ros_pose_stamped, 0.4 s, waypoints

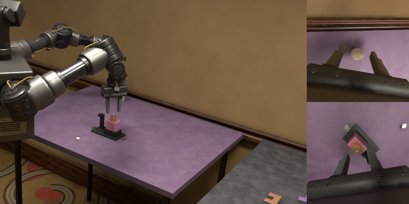R 534 51 130, 3 2 -100, -100 0 -3, 44. L 745 468 88, 44 14 -89, 29 -96 0, 66. Base. Camera -154 -1692 908, 42 83 -36, 90 -42 9
right_pose: {position: {x: 0.5342, y: 0.0510, z: 0.1304}, orientation: {x: -0.707, y: 0.707, z: -0.002, w: 0.017}}
right_gripper: {position: 0.0445}
left_pose: {position: {x: 0.7447, y: 0.4678, z: 0.0881}, orientation: {x: -0.960, y: -0.144, z: -0.236, w: 0.037}}
left_gripper: {position: 0.0656}
base: {forward: 0.0000, left: 0.0000, turn_left: 0.000}

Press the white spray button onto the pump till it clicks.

right_pose: {position: {x: 0.4758, y: 0.0452, z: 0.1391}, orientation: {x: -0.903, y: 0.424, z: -0.026, w: 0.071}}
left_pose: {position: {x: 0.7446, y: 0.4674, z: 0.0887}, orientation: {x: -0.960, y: -0.143, z: -0.236, w: 0.037}}
